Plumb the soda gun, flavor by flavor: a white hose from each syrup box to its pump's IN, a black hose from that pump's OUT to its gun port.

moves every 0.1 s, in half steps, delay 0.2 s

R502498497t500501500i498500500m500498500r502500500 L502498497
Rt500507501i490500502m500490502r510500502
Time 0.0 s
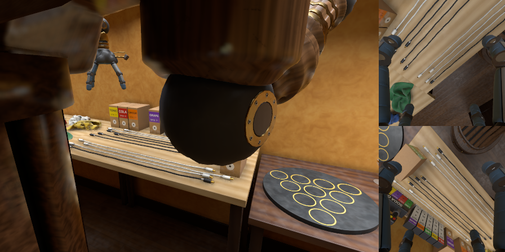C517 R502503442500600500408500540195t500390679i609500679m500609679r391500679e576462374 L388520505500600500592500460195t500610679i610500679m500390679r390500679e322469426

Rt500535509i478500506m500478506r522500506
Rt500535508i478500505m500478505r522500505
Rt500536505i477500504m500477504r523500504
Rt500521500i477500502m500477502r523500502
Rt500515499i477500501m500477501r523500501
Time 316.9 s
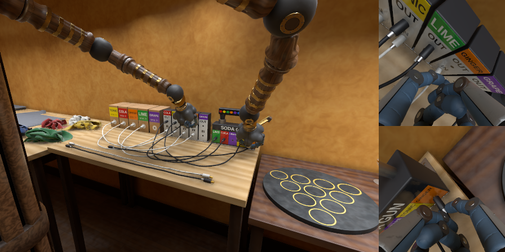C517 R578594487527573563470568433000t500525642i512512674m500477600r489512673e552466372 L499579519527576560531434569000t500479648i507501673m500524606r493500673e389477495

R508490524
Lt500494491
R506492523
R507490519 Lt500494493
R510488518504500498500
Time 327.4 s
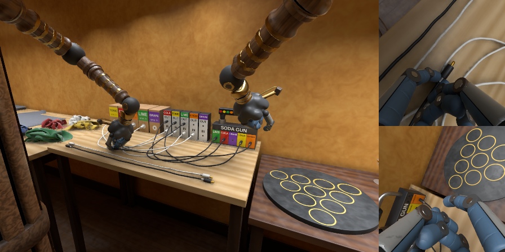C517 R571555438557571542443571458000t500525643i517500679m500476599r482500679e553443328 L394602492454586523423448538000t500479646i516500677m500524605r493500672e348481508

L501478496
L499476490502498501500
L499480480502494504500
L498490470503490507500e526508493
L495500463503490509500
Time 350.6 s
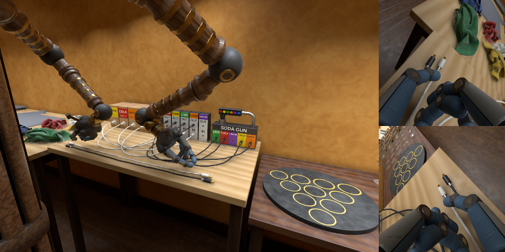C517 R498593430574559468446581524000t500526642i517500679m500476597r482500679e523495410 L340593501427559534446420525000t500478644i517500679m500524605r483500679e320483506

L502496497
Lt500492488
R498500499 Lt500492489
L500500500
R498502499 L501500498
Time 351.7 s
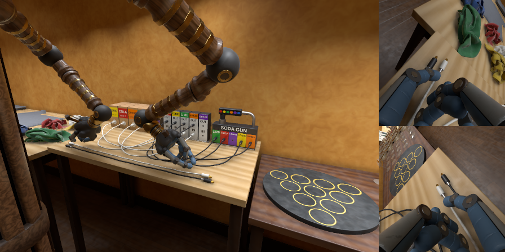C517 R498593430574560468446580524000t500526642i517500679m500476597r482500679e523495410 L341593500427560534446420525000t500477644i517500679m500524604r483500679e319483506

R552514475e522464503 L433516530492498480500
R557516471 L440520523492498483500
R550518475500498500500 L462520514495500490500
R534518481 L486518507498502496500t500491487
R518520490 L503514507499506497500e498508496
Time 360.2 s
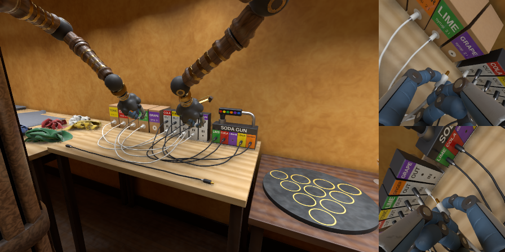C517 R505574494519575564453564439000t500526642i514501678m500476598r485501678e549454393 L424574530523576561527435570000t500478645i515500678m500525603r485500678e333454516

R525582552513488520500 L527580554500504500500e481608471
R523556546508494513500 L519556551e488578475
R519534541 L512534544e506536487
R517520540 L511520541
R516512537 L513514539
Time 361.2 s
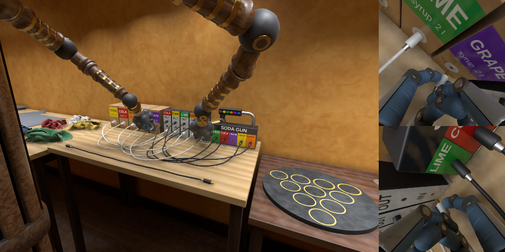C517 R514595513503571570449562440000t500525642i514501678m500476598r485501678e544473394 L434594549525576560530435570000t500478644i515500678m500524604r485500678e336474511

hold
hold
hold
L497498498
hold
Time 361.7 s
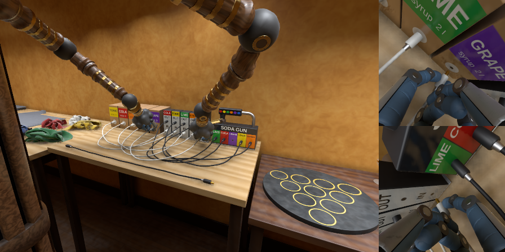C517 R514595513503571570449562440000t500526642i514501678m500476598r485501678e544473394 L434594549525575561529434569000t500477644i515500678m500524603r485500678e335474511

hold
hold
hold
R501496506499498502500 L499496504497502501500
R505494510496498502500 L502492508
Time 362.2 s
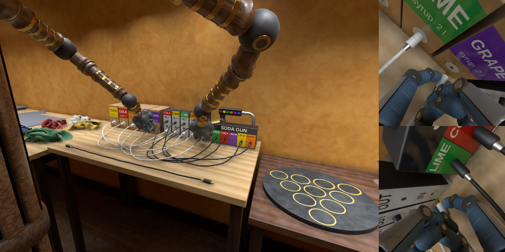C517 R514595513503571570449562440000t500525641i514501678m500476598r485501678e544473394 L434594549525575561529434569000t500478644i515500678m500524604r485500678e335474511

R506494513496498502500 L503492509
R502494511 L503498507
R502496508500498500500 L501498506
R502496508 L501496506
R502496508 L501496506
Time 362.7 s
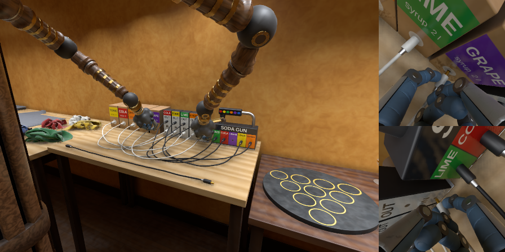C517 R515594516501572569449560438000t500525641i514501678m500476598r485501678e543469398 L435593552526576559530435570000t500478644i515500678m500525603r485500678e336473512

R501496506 L501498506
R502496504 L499498504500500500500
hold
hold
R503496507 L502496508500500500500
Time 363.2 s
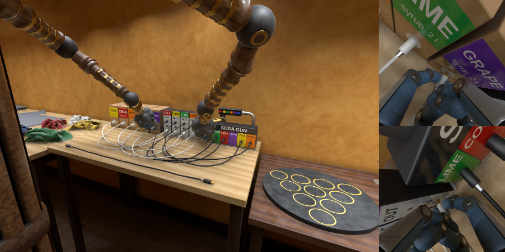C517 R516594518500572569450560438000t500526642i514502678m500476598r485502678e543469400 L435593553526576559531436570000t500477644i515499678m500524603r485499678e337472512

R507496512 L504496512
R507494512 L504494512
R503494509 L501494510
L499494509
R500494507 L499494509
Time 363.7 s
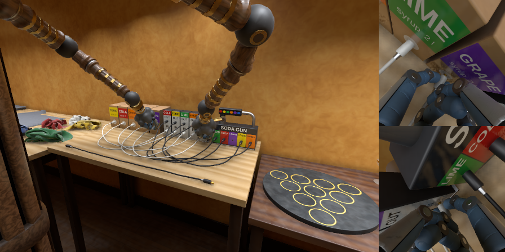C517 R517594519500572569450560437000t500526642i514505678m500476598r485504678e542468401 L436592554526577559531436570000t500478643i515497678m500524604r485497677e338472512

L499494509
R501494506
R500498500 L496498502
R496502495 L495502497
L495502497
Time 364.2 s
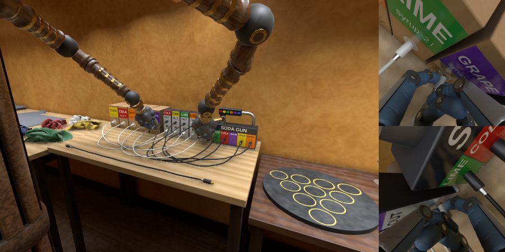C517 R517593519500573569450560437000t500525641i514505678m500476598r485505678e542468401 L436592554526577559531436570000t500477644i515496678m500525603r485496677e337471512

R499498497
hold
hold
Li505500499r496500499
Li509500500r491500500
Lt500492489i509500500r491500500
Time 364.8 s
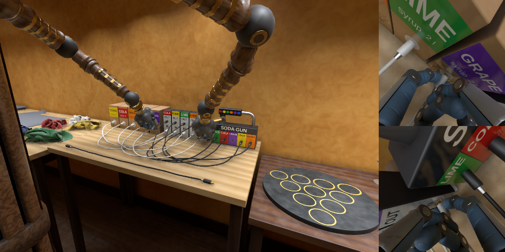C517 R516594519500572569450560437000t500525641i514503678m500476598r485503678e543469400 L436593554526577559531436570000t500477644i515498678m500524603r485498677e337472512

Li508500501m500501508r490500501
Li501501501r499501501
Li497501501r503501501
Lt500492487r505502501
Lt500492487
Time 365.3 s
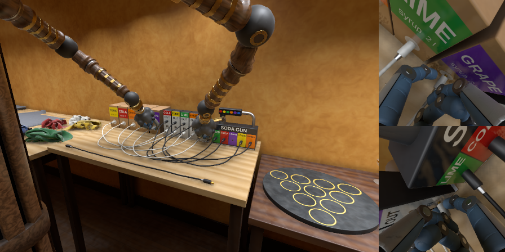C517 R516594519500572569450560438000t500526641i514502678m500475597r485502678e543469400 L436593554526577559531436570000t500478644i523499678m500524604r476499678e337472512

Lt500492487i498501500
Lr501500500
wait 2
Ri509500500m500500510r491500500 Lt500492489
hold
Ri509500500r491500500 Lt500492490
R497498498 Lt500492490
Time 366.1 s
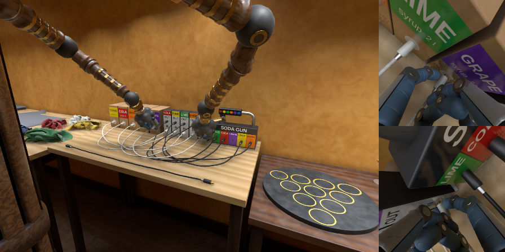C517 R516594519500572569450560438000t500526641i516502677m500476597r482503677e543469400 L436593554526577559531436570000t500477643i520500679m500524603r480500679e337472512

Ri500499501r501499501
Ri497498501r504498501
hold
hold
Lt500492488
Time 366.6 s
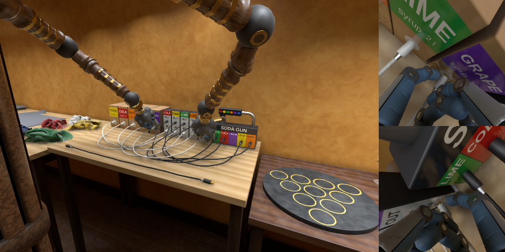C517 R516594519500572569450560438000t500526641i521501679m500476598r478501679e543469400 L436593554526577559531436570000t500478645i520500679m500525603r480500679e337472512

Rr501499500 Lt500492488
hold
hold
Lt500492489
hold
Lt500492489
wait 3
Lt500492488
R498498496 L498498496
R493500488501502498500 L494500491503500499500
R489502481504504498500 L489504483504500498500
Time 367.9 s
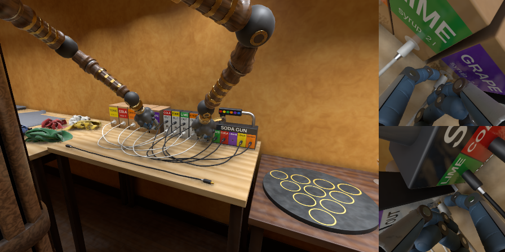C517 R516594519500572569450560438000t500526641i520501679m500476597r480500679e543469400 L436593554526577559531436570000t500477643i520500679m500524603r480500679e337472512

R485504478507504497500 L487506480505502496500t500492489
R484504477507504497500 L487504480507502497500
R488504478507504497500 L489504481507500497500t500492489
R487504480506504499500 L490504482506500499500
R493502488504502498500 L493504488
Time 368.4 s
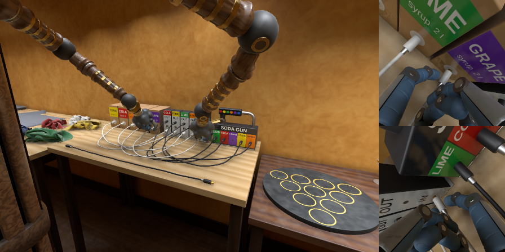C517 R514595514504569572449563442000t500526642i520501679m500476597r480500679e543476391 L434594550528573562530432567000t500478644i520500679m500525603r480500679e333476510

R495500497 L496500495501500498500
Lt500492488
hold
L498498499i491500499r509500499
Li481500489r519500489
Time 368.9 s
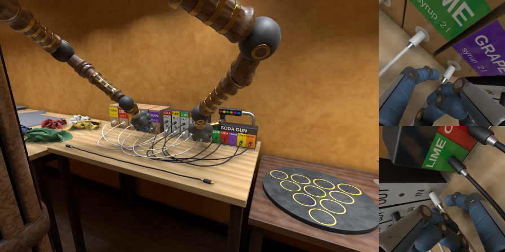C517 R513596512506568573449565444000t500526641i520501679m500476597r480500679e543479389 L433595548528572563529431566000t500478643i520500679m500524603r480500679e332477510

Lt500492489i481500489r519500489
Li481500488r519500488
Li482499487r518500488
Lt500492489r518499488
hold
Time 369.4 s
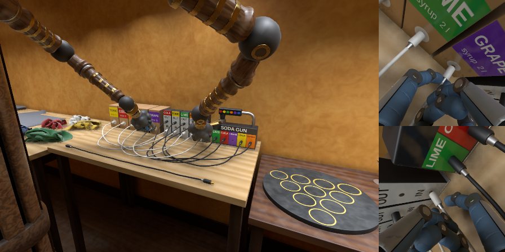C517 R513596512506568573449565444000t500526641i520501679m500476597r480500679e543479389 L433595548528572563529431566000t500477644i511500675m500525602r488500676e332477510

Lt500492487
hold
Lr518500488
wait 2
Ri483499491r517500491
Ri481499489r519500489
Ri482500488r519500488
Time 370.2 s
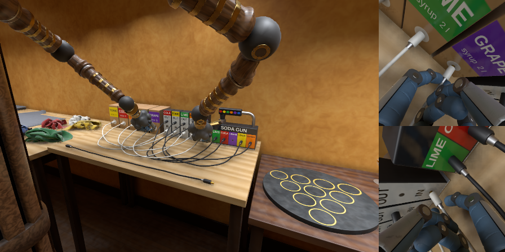C517 R513596512506568573449565444000t500526641i520501678m500476597r480500679e543479389 L433595548528572563529431566000t500477642i511500675m500525602r488500675e332477510

Ri482500487r518500487
Rr518501488
hold
hold
hold
hold
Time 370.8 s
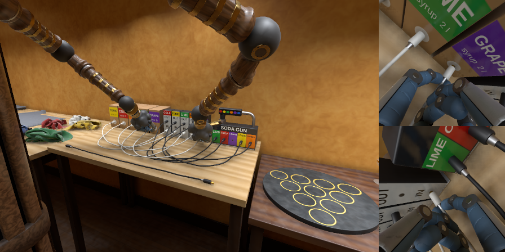C517 R513596512506568573449565444000t500526641i511500674m500476597r489500674e543479389 L433595548528572563529431566000t500477642i511500675m500525603r488500675e332477510

hold
R501494503 L501496503
R502492511 L506496509
R507490519 L509494515
R512490522 L509492523
R515492524 L507492529
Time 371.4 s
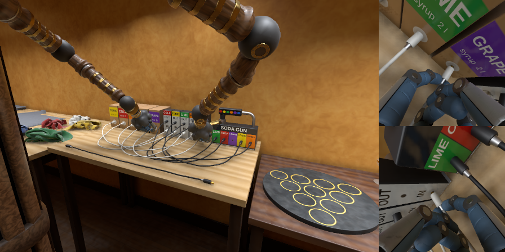C517 R513595513505568573449565444000t500526641i511504674m500476597r489503674e543478391 L434594549528572563529431566000t500477642i511497675m500524603r488497675e334477510

R516494527 L507494529
R514494526 L507494529t500492490
R511494519 L505496525t500492490
R512494518 L505494522
R511494519 L505494522t500492487
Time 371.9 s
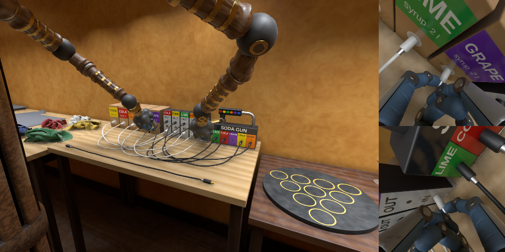C517 R515594516505568573449564443000t500526641i511509673m500476597r489509673e543476393 L435593551528573563530431566000t500478643i511492674m500524603r489492674e335476510

R510492521 L502494523
L502494523t500492488
R508492520 L502492523
R508492520 L502492523
R508490520 L502492523
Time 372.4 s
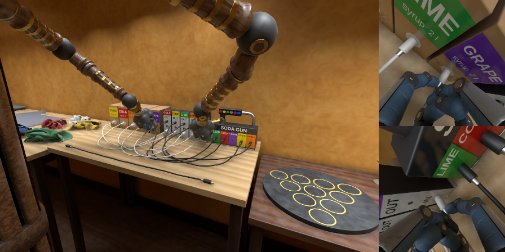C517 R515593516505569573449564443000t500526641i512511673m500476597r489511673e543475394 L435593552528573562530432567000t500477643i511490674m500525602r489490674e335475511

R508492517 L501492520
R504496508 L499498509
R498502496 L494502498
R492506487 L492506487
R490508482 L489508483
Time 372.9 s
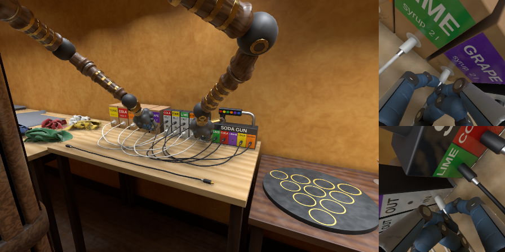C517 R514594515505568573449564443000t500526641i512508673m500476597r489508673e543476393 L435593551528573563530431566000t500477642i511493674m500524603r488493674e334476511

R493504486 L490506486
hold
Ri482501488r517502489 Lt500492490
R496496495 Li482498488
Li503500499r496500499
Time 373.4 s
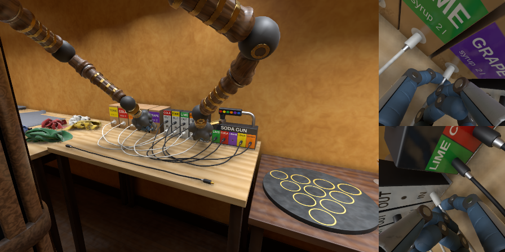C517 R513595514506568573449565444000t500526641i512500674m500476597r489500674e543478390 L434595550528572563529431566000t500477643i511501675m500525602r488501675e333477510

Lt500492487i509500500r491500500
Lr491500500
Li509500500r491499500
Lt500492489i503499503r498499502
Lt500492490i497499502r503500502
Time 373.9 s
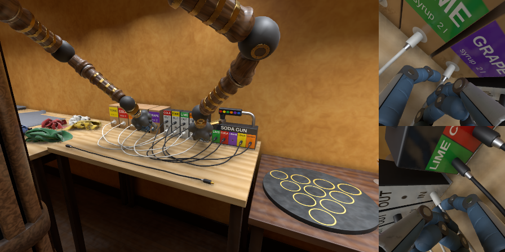C517 R513595514506568573449565444000t500526641i512500674m500476597r489500674e543478390 L433595549528572563529431566000t500477642i519501674m500525603r480501675e333477510

Lt500492490i493499501r507500501
Li496500501r505500501
Lt500492489i499500502r501500502
hold
hold
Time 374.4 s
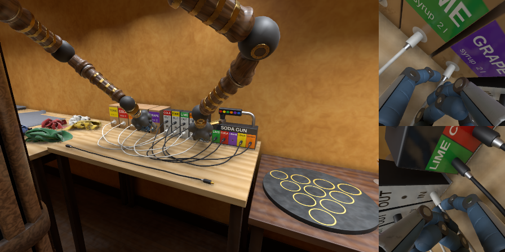C517 R513595514506568573449565444000t500526641i512500674m500476597r489499674e543478390 L434595549528572563529431566000t500477645i517500677m500525602r484500677e333477510

Lt500492487i500500501
hold
Rt500498505i504500499r496500499
Rt500497506i509500501r491500501
Rt500498504i509500500r491500500 Lt500492489
Rt500501498i510500501m500500510r489500501 Lt500492490
Ri503500503m500500510r496500503
